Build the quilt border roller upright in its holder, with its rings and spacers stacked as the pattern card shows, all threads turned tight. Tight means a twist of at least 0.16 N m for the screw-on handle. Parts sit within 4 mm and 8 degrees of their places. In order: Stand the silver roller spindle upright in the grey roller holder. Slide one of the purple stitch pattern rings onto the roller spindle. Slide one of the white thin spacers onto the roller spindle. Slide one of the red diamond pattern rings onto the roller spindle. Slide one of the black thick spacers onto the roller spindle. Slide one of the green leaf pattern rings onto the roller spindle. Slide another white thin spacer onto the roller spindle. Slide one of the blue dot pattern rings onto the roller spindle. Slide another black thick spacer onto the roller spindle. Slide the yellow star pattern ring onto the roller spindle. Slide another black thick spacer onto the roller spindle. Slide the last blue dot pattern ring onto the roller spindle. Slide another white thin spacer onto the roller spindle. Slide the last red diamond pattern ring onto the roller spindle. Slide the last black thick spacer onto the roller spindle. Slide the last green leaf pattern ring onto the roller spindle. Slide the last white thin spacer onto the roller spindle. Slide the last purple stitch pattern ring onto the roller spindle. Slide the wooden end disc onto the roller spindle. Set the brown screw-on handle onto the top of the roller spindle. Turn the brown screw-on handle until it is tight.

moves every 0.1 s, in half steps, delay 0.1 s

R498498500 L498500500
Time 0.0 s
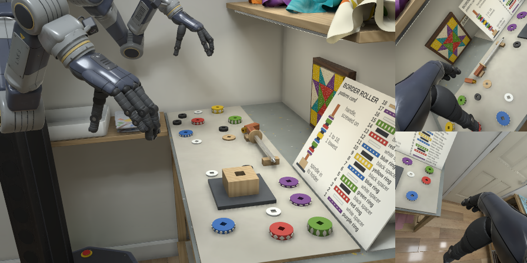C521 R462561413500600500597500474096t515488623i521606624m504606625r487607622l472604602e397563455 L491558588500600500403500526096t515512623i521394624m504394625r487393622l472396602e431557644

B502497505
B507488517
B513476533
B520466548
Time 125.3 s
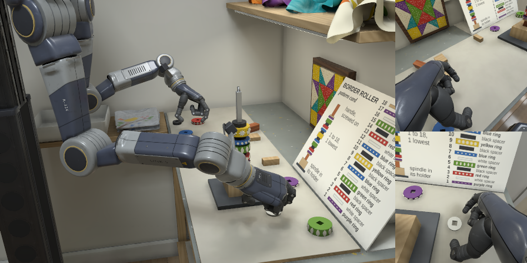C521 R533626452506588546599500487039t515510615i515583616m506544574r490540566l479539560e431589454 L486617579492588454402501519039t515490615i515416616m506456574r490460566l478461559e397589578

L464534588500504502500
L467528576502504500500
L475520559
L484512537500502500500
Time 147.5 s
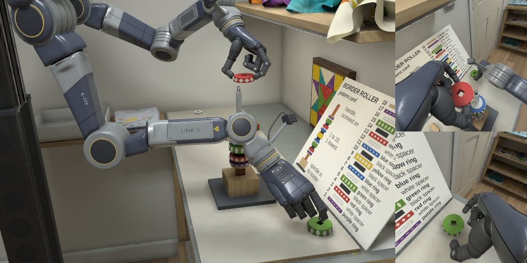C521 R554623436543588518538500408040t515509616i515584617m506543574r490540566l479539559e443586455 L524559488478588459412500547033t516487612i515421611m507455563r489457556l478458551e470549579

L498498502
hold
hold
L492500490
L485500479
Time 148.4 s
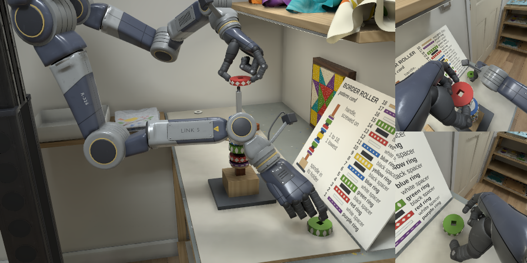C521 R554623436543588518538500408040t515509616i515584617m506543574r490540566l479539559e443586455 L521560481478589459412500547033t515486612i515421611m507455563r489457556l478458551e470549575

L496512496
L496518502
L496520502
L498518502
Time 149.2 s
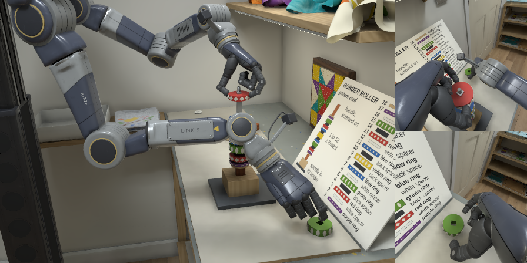C521 R554623436543588518538500408040t515509616i515584617m506543574r490540566l479539559e443586455 L520572480478589459412500547033t515486612i515421611m507455563r489457556l478458551e467555575

L496540500
L496524502
L498510502
hold
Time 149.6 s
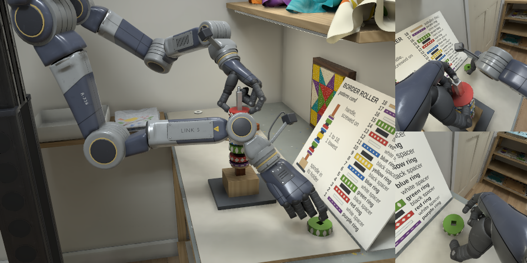C521 R554623437543588518538500408040t515509616i515584617m506543574r490540566l479539559e443586455 L520580480478588459412500547033t515486612i515421611m507455563r489457556l478458551e465558576

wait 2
Lt500497500i500502500
Lt499500500i500501500
Lt500501502i500499502
Lt500503505i500498505
hold
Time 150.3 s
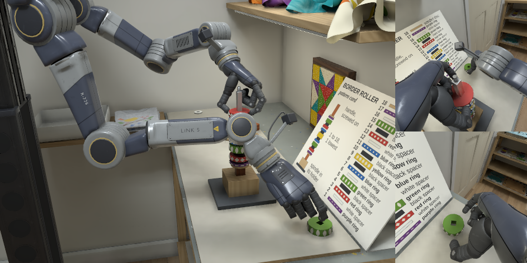C521 R554623437543588518538500408040t515509616i515584617m506543574r490540566l479539559e443586455 L520580480478589459412500547036t515488613i515420613m507455563r489457556l478458551e465558575

hold
Lt500501500i500499501m500501504r500502503l500501503
L496496500t500500499i500498500m500501506r501503504
L500492510i500498500m500500506r500502507l501502506
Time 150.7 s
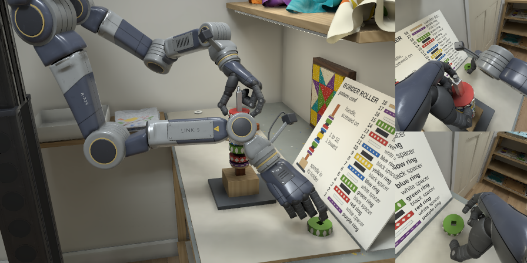C521 R555623437543588518538500408040t515509616i515584617m506543574r490540566l479539559e443586455 L520580480478589459412500547038t515490616i515418616m507456565r490458558l478459552e465558575

L509490526i500498500m500500506
L516490549500502500500m500500505r500500504l500500503
L515494571500504500500t500501500m500501504l500500502
L500506588500508500500r500500502
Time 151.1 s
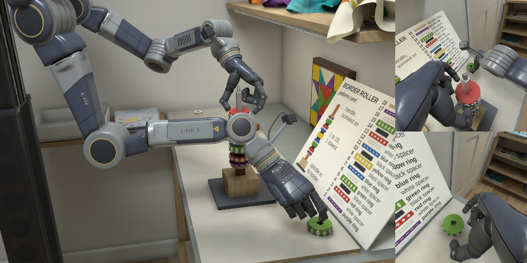C521 R554623436543588518538500408040t515509616i515584617m506543574r490540566l479539559e443586455 L523578487478589459412500548039t515490616i515416616m507456572r490460564l478460557e463558580

L480520597500514498500r500500502e463526560
L465528600500518496500l501500501e451530562
L460532598500518496500e444532555
L460534598502518498500e442530547
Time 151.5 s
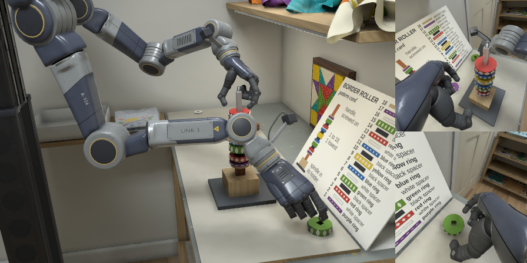C521 R555623437543588518538500408040t515509616i515584617m506543574r490540566l479539559e443586455 L518583508476589462418502557040t515491616i515416616m507457574r490460566l479461559e453565593

L460534598502518496500e444528541
L462534598502520496500
L463534600502520496500
L461532600502518496500
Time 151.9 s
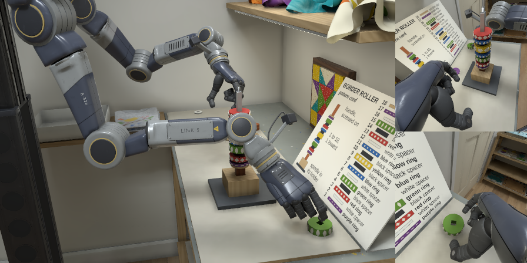C521 R554623437543588518538500408040t515509616i515584617m506543574r490540566l479539559e443586455 L511591530474590466426504567040t515491616i515416616m507457574r490460566l479461559e439572601

L460532598502518498500
L462534598504520498500e461504526
L463534600504518500500e465498526
L463534600502518502500e469496523
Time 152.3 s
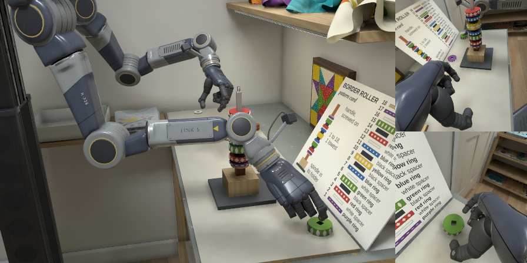C521 R554623437543588518538500408040t515509616i515584617m506543574r490540566l479539559e443586455 L502598552472592471436505577040t515491616i515416616m507457574r490460566l479461559e429574606

L462534598502518502500e477494521
L462534598502518502500e483490523
L462532598502520504500e489484525
L462534598502520504500e497480526
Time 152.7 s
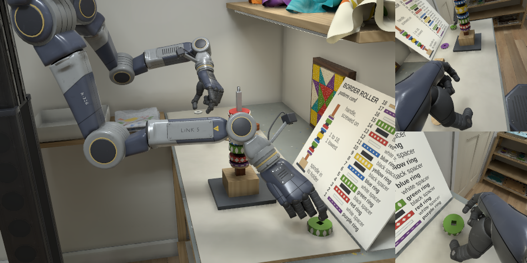C521 R554623437543588518538500408040t515509616i515584617m506543574r490540566l479539559e443586455 L494606573468591475447504584040t515491616i515416616m507457574r490460566l479461559e424572611

L464534598500518506500
L464534598500518506500
L464532598502518506500
L462532598502518506500
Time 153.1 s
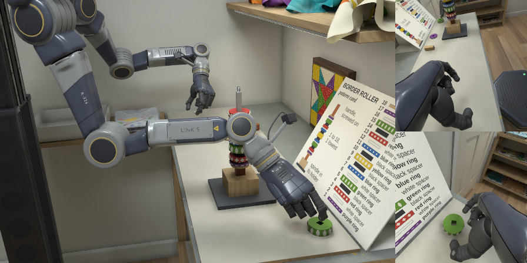C521 R554623437543588518538500408040t515509616i515584617m506543574r490540566l479539559e443586455 L486613595461590480459502591040t515491616i515416616m507457574r490460566l479461559e424567616

L462532596500518504500
L464532594500518504500
L464532594502518504500
L468528584502516502500
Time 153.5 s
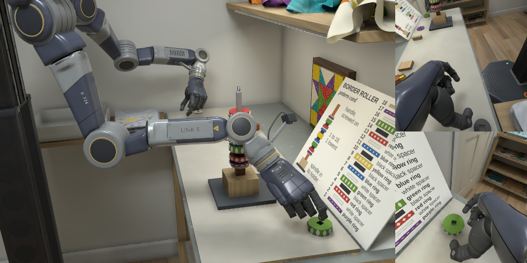C521 R554623437543588518538500408040t515509616i515584617m506543574r490540566l479539559e443586455 L479621617456588486471501596040t515491616i515416616m507457574r490460566l479461559e431560620

L475522563502512500500
L484512539502508500500
hold
L496500500
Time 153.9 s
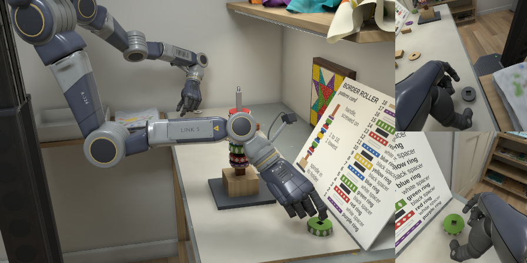C521 R554623437543588517538500408040t515509616i515584617m506543574r490540566l479539559e443586455 L474625629454588489478501598040t515491616i515416616m507457574r490460566l479461559e438555620

hold
hold
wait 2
L498496494
hold
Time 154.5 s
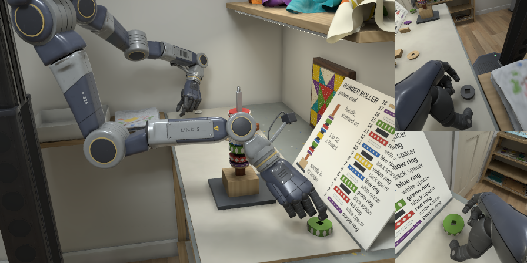C521 R554623437543588518538500408040t515509616i515584617m506543574r490540566l479539559e443586455 L474625629454588490478500598040t515491616i515416616m507457574r490460566l479461559e437555620

hold
L498498496
hold
L498500496t500498497i500503495
L492508490t500495493i500505493
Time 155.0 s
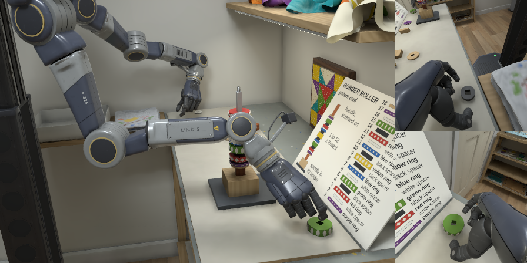C521 R554623437543588518538500408040t515509616i515584617m506543574r490540566l479539559e443586455 L474625629454588490478500598040t515491616i515416616m507457574r490460566l479461559e437555621

L483520481t501495493i501505493
L481530479500502500500t501495494i501504496
L483532483t500499501i500501500e492512496
L489530486t500496500i501504498m500500498r500500498l500500499e502504496
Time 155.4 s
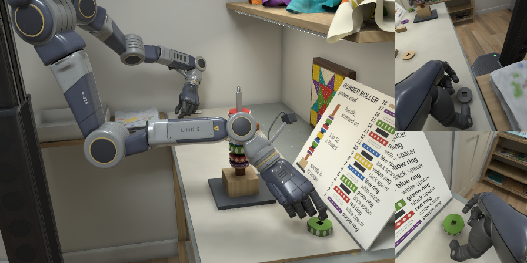C521 R554623437543588518538500408040t515509616i515584617m506543574r490540566l479539559e443586455 L471630625454588490479500598030t516484608i516423608m507457574r490460566l479461559e433559620

L494526492t500500499i500500499m500500501r500501500l500501500
L498514496t500497498i500502499m500500499r500500499l500500499
Lt500500498i500499500m500500501r500500501l500500501
Li500499500
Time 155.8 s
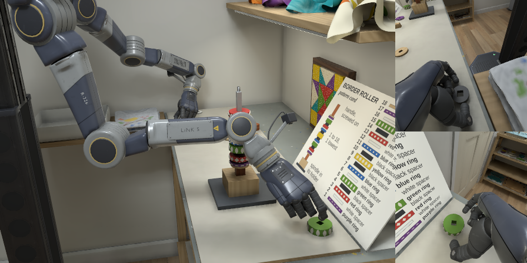C521 R555623437543588518538500408040t515509616i515584617m506543574r490540566l479539559e443586455 L470635624454588490479500598027t516482607i516424607m507457573r490460565l479461559e435559619

hold
Lt500497500i500503500
Lt501495500i501505500
hold
Lt501497500i501505500
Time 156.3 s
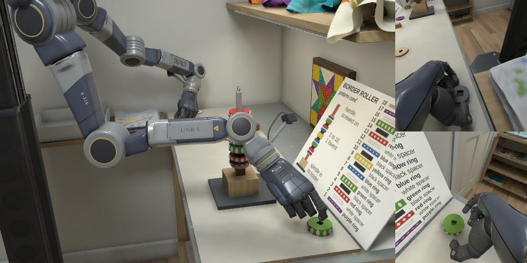C521 R554623437543588518538500408040t515509616i515584617m506543574r490540566l479539559e443586455 L470635624454588490479500598022t516479607i517427607m507457574r490460566l479461560e435559619

Li500505500
Li500505500
Lt499501499i500501499
Lt499498499i500502499m500500498r500500497l500500498
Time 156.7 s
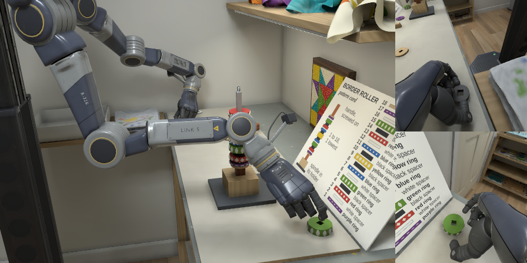C521 R554623437543588518538500408040t515509616i515584617m506543574r490540566l479539559e443586455 L470635624454588490479500598020t517479607i517431608m507457574r490460566l479461560e435559619

Lt500496499i501503499m500500497l501500497
Lm500500497r500500497
Lt501495499i501506499m500500497r500500497l501499497
L496500498m500500497r500500497
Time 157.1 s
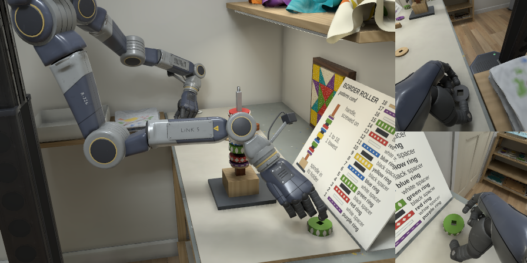C521 R554623437543588518538500408040t515509616i515584617m506543574r490540566l479539559e443586455 L470635624454588490479500598019t517477606i517431607m507457571r490460563l479461557e435559619

L498498498t500494498m500500497r500500497l500500498
L502482490500496500500i501506498m500500497r500500497l500500498
L505460476500490500500
L512448451500480498500t500495498m500500497r500499497l500499498
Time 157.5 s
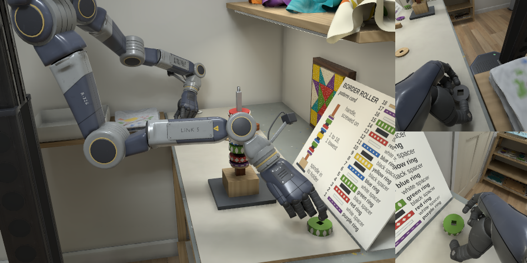C521 R555623437543588518538500408040t515509616i515584617m506543574r490540566l479539559e443586455 L471632623454588489477500597018t517477607i517431608m507457567r490460559l479460554e430561620

L521444429500470498500
L524444415500466498500
L528444411500464496500m500499498r500499499l500499499
L528446411498464496500e459536470
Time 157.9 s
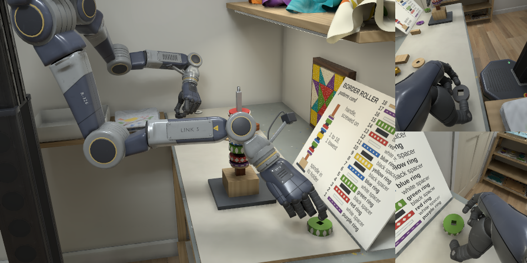C521 R554623437543588518538500408040t515509616i515584617m506543574r490540566l479539559e443586455 L476620607459589480457500590018t517477607i518431608m507457564r490459557l478459552e416570616

L528448411498464496500e466534468
L528452409498466496500m500499499r499499499e472534461
L528452409498466494500e478534457
L526452407498466494500e482530455
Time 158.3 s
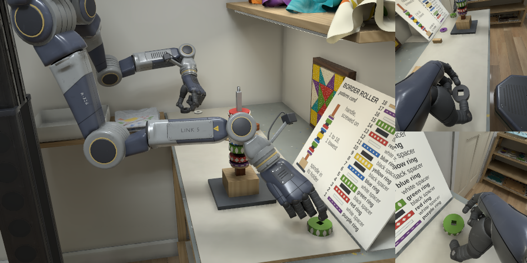C521 R554623437543588518538500408040t515509616i515584617m506543574r490540566l479539559e443586455 L483610587469590470435503576019t517477607i518431608m507455563r490458556l478458551e410578608

L526454407498466496500e488528457
L528454409498466496500e494524458
L528454409498466496500e500520460
L528454407496466498500e506516466
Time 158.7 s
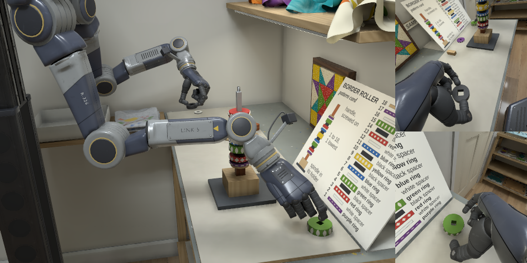C521 R554623437543588518538500408040t515509616i515584617m506543574r490540566l479539559e443586455 L490599567481591463418506557019t517477607i518431608m507455562r490458556l478458551e408583599

L528454407496466498500e515512473
L528454407496466500500
L528456407496466502500
L528456409496466502500
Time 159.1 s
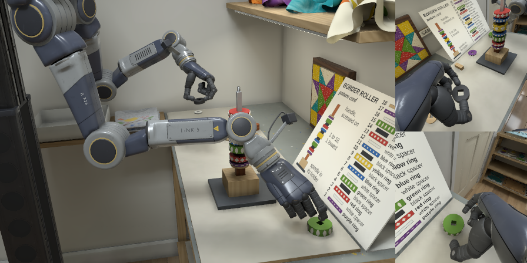C521 R554623437543588518538500408040t515509616i515584617m506543574r490540566l479539559e443586455 L497590546491590457406507534019t517477607i518431608m507455562r490458556l478458551e413584595

L528454409496466502500
L528454409496466502500
L528454409498464504500
L528454407498464504500e609460477
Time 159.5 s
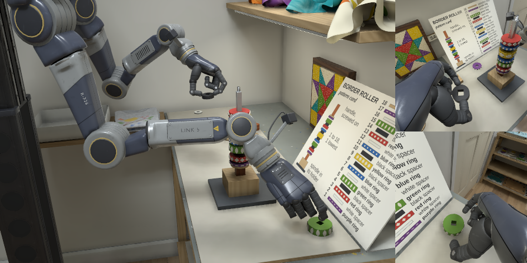C521 R554623437543588517538500408040t515509616i515584617m506543574r490540566l479539559e443586455 L504580526500589454401505510019t517477607i518431608m507455562r490458556l478458551e431580593

L530454405496466504500e610454461
L530454407496466504500e605450441
L528454407498466502500e599446423
L526454407498466502500e586442412
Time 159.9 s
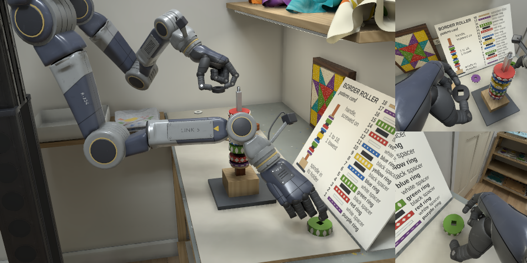C521 R555623437543588517538500408040t515509616i515584617m506543574r490540566l479539559e443586455 L510571509507588454401501487019t517477607i518431608m507455562r490458556l478458551e449572585

L524456411498468502500e570440407
L519464427500474500500
L512472447500480500500
L505484474
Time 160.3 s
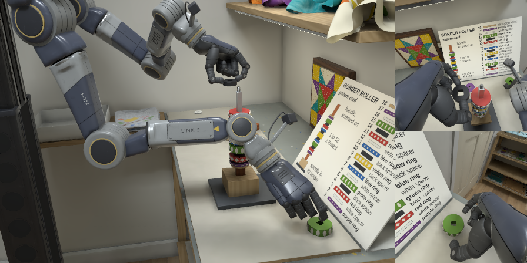C521 R555623436543588518538500408040t515509616i515584617m506543574r490540566l479539559e443586455 L517562488517589457407500463019t517477607i518431608m507455562r490458556l478458551e465558563

L500494494498498498500
hold
hold
L498500502500500500500
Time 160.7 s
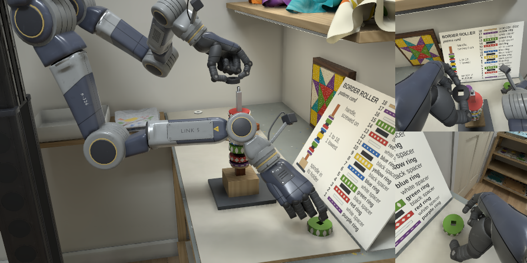C521 R554623437543588518538500408040t515509616i515584617m506543574r490540566l479539559e443586455 L517561486519588457408500460019t517477607i518431608m507455562r490458556l478458551e466558562

hold
R504504500 L500498496
R514516497 L503496488
R520524495 L507494482
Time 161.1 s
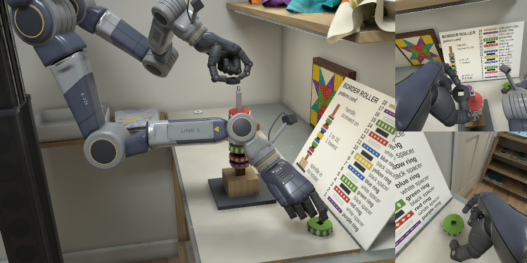C521 R555624436543588518538500408040t515509616i515584617m506543574r490540566l479539559e444585455 L518561485519588457408500460019t517477607i518431608m507455562r490458556l478458551e466557561

R520530495500502500500 L509496478
R516530497 L509502480
R508528500 L505504486
R502520500 L502506494
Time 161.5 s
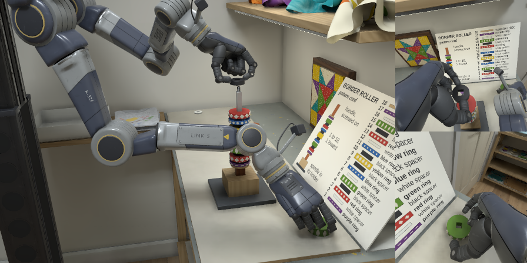C521 R560631435543588518537500407040t515509616i515584617m506543574r490540566l479539559e448584455 L520561481518588457408500460019t517477607i518431608m507455562r490458556l478458551e467555557

L498514500
L496520502
L498518502
L498522502
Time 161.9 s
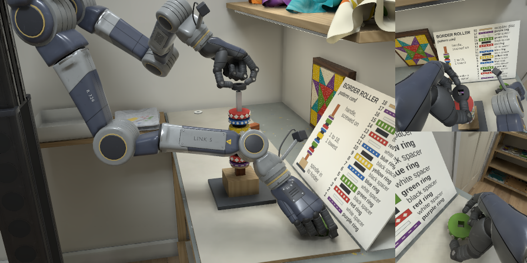C521 R560633435543588517537500407040t515509616i515584617m506543574r490540566l479539559e448583455 L521564480519588457408500460019t517477607i518431608m507455562r490458556l478458551e466557558

L498532502e492512510
L496542502e490514510
L496544502t501495499i501507497r500499500
L498536502
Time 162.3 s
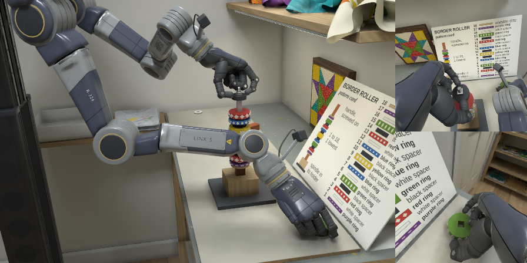C521 R560633435543588517537500407040t515509616i515584617m506543574r490540566l479539559e448583455 L521572480519588457408500460019t517477607i518431608m507455562r490458556l478458551e463560560

L498526502
L498514502
hold
hold
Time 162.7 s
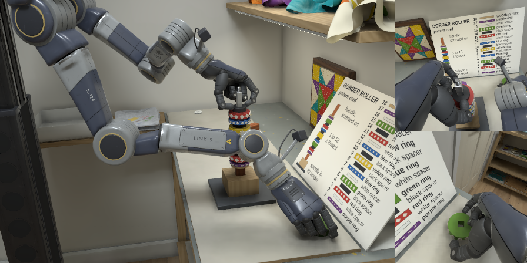C521 R560633435543588517537500407040t515509616i515584617m506543574r490540566l479539559e448583455 L521577480519588457408500460019t518477607i518431608m507455562r490457556l478458551e462562560

hold
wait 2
L496498504
hold
hold
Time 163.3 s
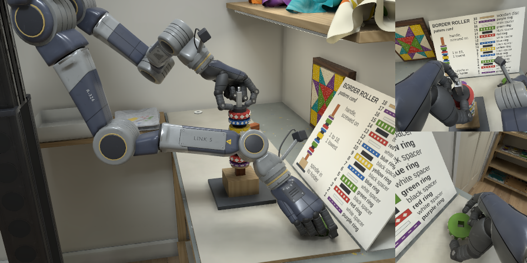C521 R560633435543588517537500407040t515509616i515584617m506543574r490540566l479539559e448583455 L520577480519588457408500460019t518477607i518431608m507455562r490457556l478458551e462562561

hold
Rt500502497i500498496 Lt500496498i500506498
Rt500505493i500496493 L498498502t500498499i500502499
Rt501505493i501496493 Lt500501500i500499500
Rt501505495i501496495 Lt500502500i501498500
